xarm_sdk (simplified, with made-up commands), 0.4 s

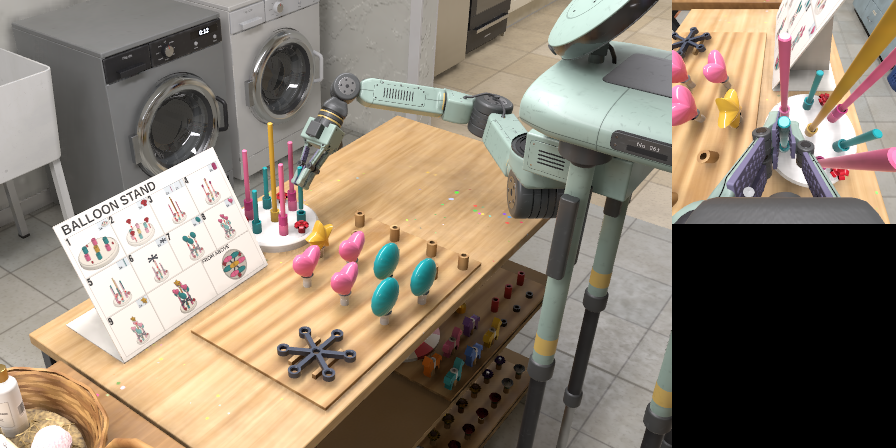R 770 118 147, 0 71 -70, 100 0 0, 10. Base. Camera -307 1350 1068, 52 -66 -54, -79 -62 -1
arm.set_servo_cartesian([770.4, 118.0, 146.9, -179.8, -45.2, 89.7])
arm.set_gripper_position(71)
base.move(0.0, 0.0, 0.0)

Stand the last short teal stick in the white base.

arm.set_servo_cartesian([771.4, 117.0, 141.9, -179.8, -45.1, 89.7])
arm.set_gripper_position(0)
base.move(0.1, 0.1, 0.0)
